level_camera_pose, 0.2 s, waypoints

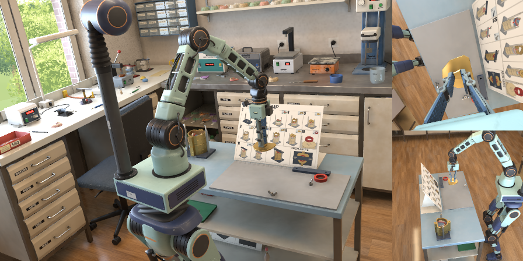R 205 708 1611, 0 100 -1, 53 0 85, 22. Base. Camera 893, -5 36 93, 99 13 0
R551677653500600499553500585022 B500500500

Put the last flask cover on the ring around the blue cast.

R541674665500600500553500585012
